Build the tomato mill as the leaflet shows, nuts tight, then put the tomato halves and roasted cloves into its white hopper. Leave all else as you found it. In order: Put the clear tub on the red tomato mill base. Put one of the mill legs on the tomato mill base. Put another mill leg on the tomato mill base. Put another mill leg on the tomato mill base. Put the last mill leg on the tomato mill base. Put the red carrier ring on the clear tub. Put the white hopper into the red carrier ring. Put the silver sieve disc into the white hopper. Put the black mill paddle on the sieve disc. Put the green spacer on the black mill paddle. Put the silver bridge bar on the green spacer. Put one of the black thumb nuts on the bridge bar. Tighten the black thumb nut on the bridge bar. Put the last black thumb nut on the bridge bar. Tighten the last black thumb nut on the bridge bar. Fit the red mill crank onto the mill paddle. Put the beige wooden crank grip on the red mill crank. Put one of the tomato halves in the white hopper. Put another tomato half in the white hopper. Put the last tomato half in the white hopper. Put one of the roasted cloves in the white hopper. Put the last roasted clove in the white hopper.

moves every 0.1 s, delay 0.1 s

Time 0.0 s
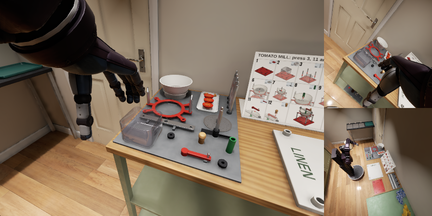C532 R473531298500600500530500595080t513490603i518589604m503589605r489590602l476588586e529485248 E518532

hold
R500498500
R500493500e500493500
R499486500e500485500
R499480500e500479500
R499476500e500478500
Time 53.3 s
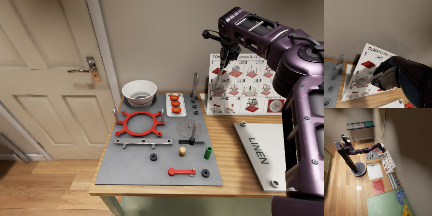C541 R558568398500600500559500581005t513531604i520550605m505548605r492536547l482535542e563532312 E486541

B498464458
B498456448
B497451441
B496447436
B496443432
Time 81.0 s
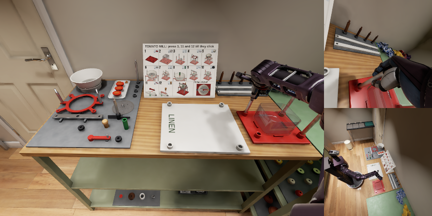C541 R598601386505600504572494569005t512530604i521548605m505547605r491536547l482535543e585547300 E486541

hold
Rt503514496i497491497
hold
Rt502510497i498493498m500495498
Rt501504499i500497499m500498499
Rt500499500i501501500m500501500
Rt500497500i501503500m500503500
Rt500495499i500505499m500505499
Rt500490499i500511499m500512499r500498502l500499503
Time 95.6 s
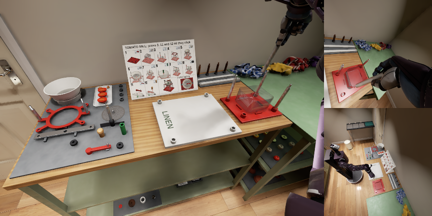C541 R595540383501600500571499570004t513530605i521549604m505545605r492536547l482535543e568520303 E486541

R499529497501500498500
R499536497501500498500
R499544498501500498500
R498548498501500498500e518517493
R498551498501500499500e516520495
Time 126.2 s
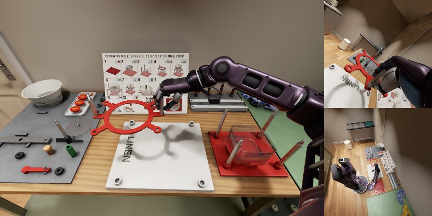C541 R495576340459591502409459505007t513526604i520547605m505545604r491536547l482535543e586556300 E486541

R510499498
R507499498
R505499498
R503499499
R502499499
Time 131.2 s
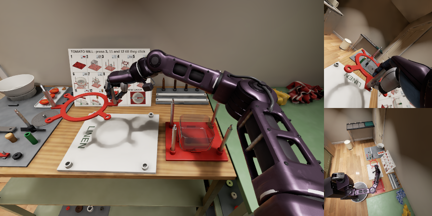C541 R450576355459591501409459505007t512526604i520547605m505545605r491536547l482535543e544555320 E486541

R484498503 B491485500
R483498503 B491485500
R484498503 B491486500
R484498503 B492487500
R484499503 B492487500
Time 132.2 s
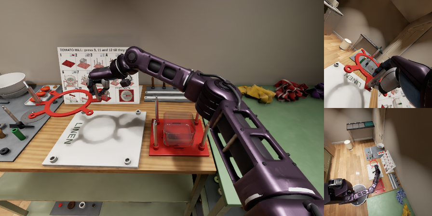C541 R434576359459591501409459505007t512526604i520547605m505545605r491536547l482535543e525555321 E486541

R486499502 B493489500
R488498501 B494490500
R489498502 B494490500
R489498502 B494491500
R490498501 B495491500
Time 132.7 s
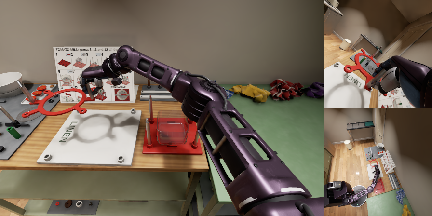C541 R427576361459591501409459505007t512526604i520547605m505545605r491536547l482535543e516555320 E486541

R490498501 B495491500
R491498501 B496492500
R492499501 B496493500
R493498501 B496494500
R493498500 B496494500
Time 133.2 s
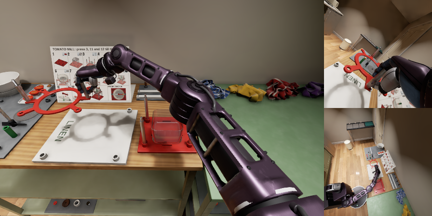C541 R423576363459591501409459505007t512526604i520547605m505545605r491536547l482535543e510554318 E486541

R494498500 B497495500
R494498500 B497495500
R495498500e491494497 B498496500
R496498499 B498497500
R498499500 B498498500
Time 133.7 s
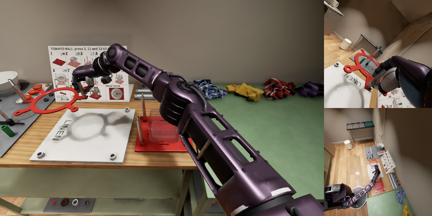C541 R420576364459591502409459505007t512526604i520547605m505545605r491536547l482535543e504552316 E486541

R498499499 B499498500
R498498498
hold
hold
hold
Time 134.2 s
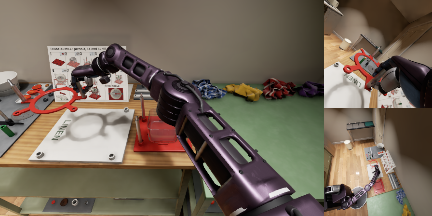C541 R419576364459591502409459505007t512526604i520547605m505545605r491536547l482535543e503552316 E486541

hold
R501498498
R502498498
R504497498
R506496498
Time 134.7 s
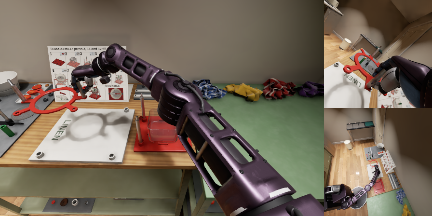C541 R420576364459591502409459505007t512526604i520547605m505545605r491536547l482535543e505552317 E486541

R508496498
R511496498
R513496498
R515496498
R517496497500501501500
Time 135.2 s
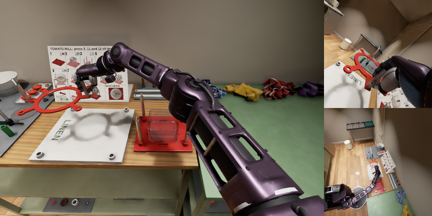C541 R425575363459591502409459505007t512526604i520547605m505545605r491536547l482535543e513553319 E486541

R519496497
R521496497
R523496497
R525497497499501502500
R527497497e530498502
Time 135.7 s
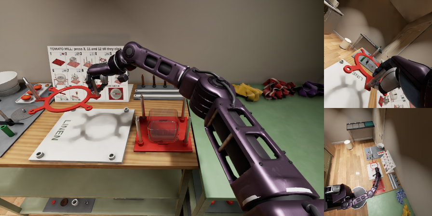C541 R435573363459591503409459506007t512526604i520547605m505545605r491536547l482535543e525553321 E486541

R530496497500501501500e531497501
R533495496
R535496496500501501500
R536496497
R539497496500501501500
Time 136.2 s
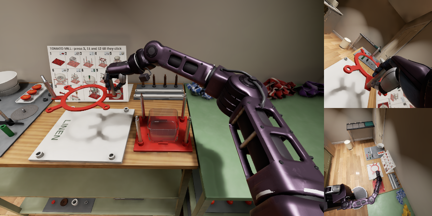C541 R453572362459591504409459508007t512526604i520547605m505545605r491536547l482535543e546553320 E486541

R540496496500501501500e535500492
R542496496500501501500
R543496496500501501500
R542498496499501501500
R540498496499501501500
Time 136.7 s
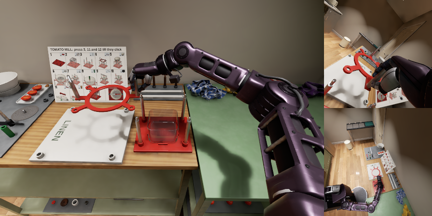C541 R476572361459591505410459510007t512526604i520547605m505545605r491536547l482535543e565555314 E486541

R538499496500501501500
R537498497e526501485
R535498497500501501500
R532498497
R530499496500501501500
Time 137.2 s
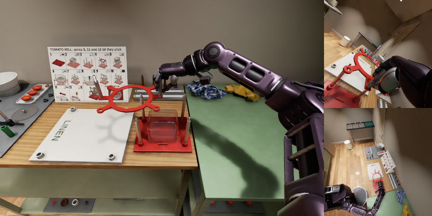C541 R496572360459591506410458512007t512526604i520547605m505545605r491536547l482535543e577556307 E486541

R528498497
R526498497
R524498498500501501500
R521499497
R519498497
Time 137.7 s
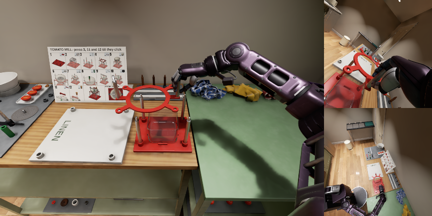C541 R510572359459591507410458514007t512526604i520547605m505545605r491536547l482535543e584557301 E486541

R517498497
R514498498
R512498498500501501500
R510498498
R508499498
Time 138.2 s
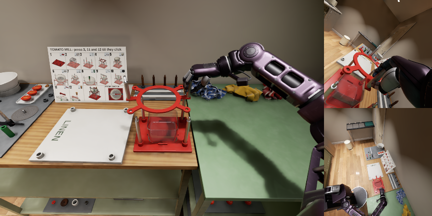C541 R519572358459591507410458515007t512526604i520547605m505546605r491536547l482535543e588557298 E486541

R506500498
R503503498
R501507498
R500511499e503501497
R500512499
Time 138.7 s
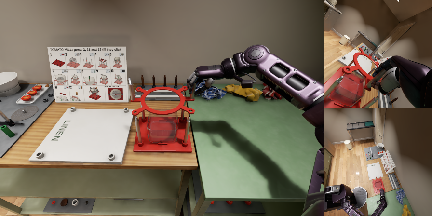C541 R521574358459591507410458515007t512526604i520547605m505546605r491536547l482535543e589558296 E486541

R500507499
R499502498
hold
hold
hold
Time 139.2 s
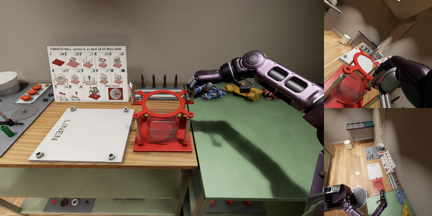C541 R521577358459591507410458515007t512526604i520547605m505546605r491536547l482535543e589558296 E486541

hold
hold
hold
R499498499500501501500
hold
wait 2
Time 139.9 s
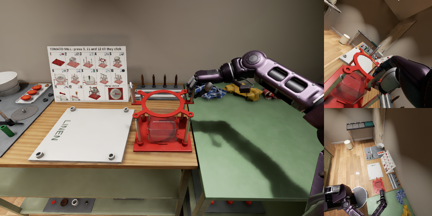C541 R521577358459591507410458515007t512526604i520547605m505545605r491536547l482535543e589558296 E486541

hold
R500498498500501501500
hold
hold
R499498499
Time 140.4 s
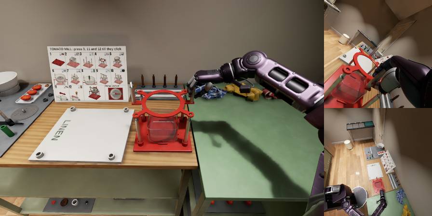C541 R521577358459591508410459516007t512526604i520547605m505545605r491536547l482535543e589558296 E486541

hold
R499498499500501502500
hold
hold
hold
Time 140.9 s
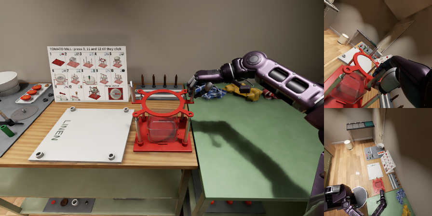C541 R521577359459591508411458517007t512526604i520547605m505546605r491536547l482535543e589558295 E486541

hold
R499498498500501501500
hold
Rt503519493m499489493
hold
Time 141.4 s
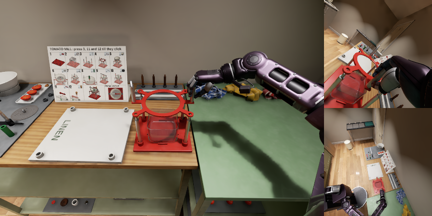C541 R521577358459591508411458518007t512526604i520547605m505546605r491536547l482535543e590558295 E486541

hold
hold
hold
hold
R499498499
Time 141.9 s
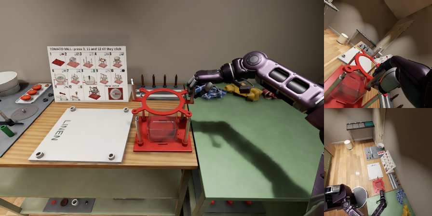C541 R521577358459591508411458518007t513526604i520547605m504545604r491536547l482535543e590558295 E486541

hold
hold
hold
hold
hold
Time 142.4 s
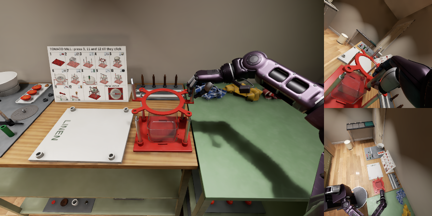C541 R521577359459591508411458518007t513526604i520547605m504545604r491536547l482535543e590558295 E486541

hold
hold
hold
hold
Rt501519493i499495499
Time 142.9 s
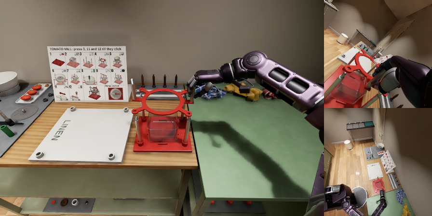C541 R521577359459591508411458518007t513526604i520547605m504545604r491536547l482535543e590558295 E486541

hold
R499498499500501500500
hold
R499499499501500501500
R500502499
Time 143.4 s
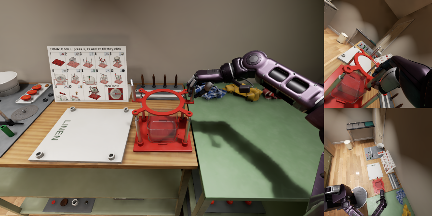C541 R521577359460591508411459519007t512526604i520547605m504545604r491536547l482535543e590557295 E486541

R500505499
R499506498
R499506498
R499506498
R499507499
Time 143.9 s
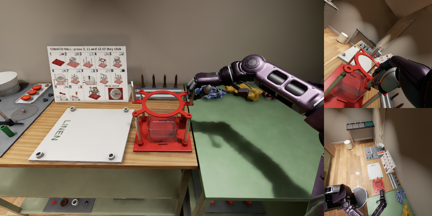C541 R521580359459591509411458518007t512526604i520547605m504545604r491536547l482535543e590559295 E486541

R499506499
R499505499
hold
R499500499
R499500499
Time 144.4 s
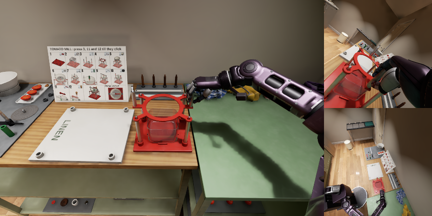C541 R521583359459591509411458518007t512526604i520547605m504545604r491536547l482535543e590560295 E486541

hold
R499501499499500500500t501515495i499496499m500492496
Rt500505499i500499500m500497499
R499500499500500500500t500499500i500501500m500501500
Rt500497500i500503500m500503500
R499501499t500495500i500505500m500505500
Rt501490500i500513499m500513500r500500503l500499501
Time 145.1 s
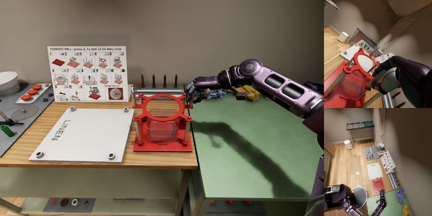C541 R521583359460591509411459518010t512525604i521548606m504547605r491536547l482535543e590560295 E486541

Rt501492501i499514499m501515500r500499503l500498504
Rt501498501i499513499m501514500r500498506l500499503
Ri499508499m501509499r500499504
Rm501504500r500500503l500500501
R499498499i499501500m500498501r500500502l500500501
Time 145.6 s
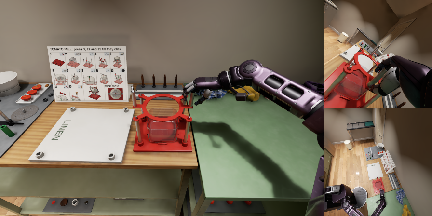C541 R521584359459591508411459518034t513518605i520565604m505565604r491534553l482534546e590560295 E486541

R499489499i500499501m500495501
R499479499i500497501m500494501r500500502l501500501
R499470499i501495501m500496500l501500501
R499464499i501495501r500500501l500500501
R499460499i500496500l500500501
